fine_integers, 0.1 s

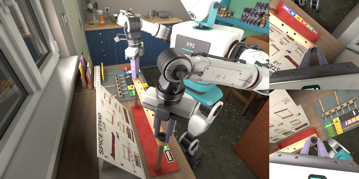R 423 -124 257, 0 0 -100, -85 -52 0, 28. L 592 240 259, 0 -1 -100, -36 93 -1, 28. Base. Camera 826 418 664, -47 -65 -60, -80 60 -3
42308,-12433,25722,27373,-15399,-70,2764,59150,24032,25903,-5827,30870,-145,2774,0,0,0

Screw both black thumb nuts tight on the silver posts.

42293,-12440,25729,22684,-21607,-41,0,59181,24069,25903,1890,31389,-50,0,-19,-1,0
